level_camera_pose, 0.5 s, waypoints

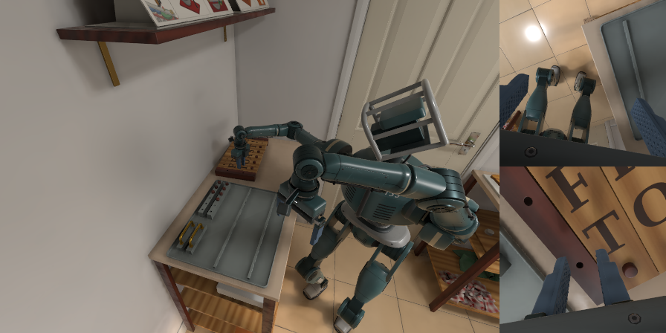R -57 774 1033, -1 100 0, 58 0 81, 29. L 121 494 390, 0 100 0, -61 0 79, 110. Base. Camera 854, -1 60 80, 100 1 0
R486693508499600500558500581029 L530624347500600500439500579110 B500500500

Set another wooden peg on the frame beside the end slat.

R465693465500600500534500594029
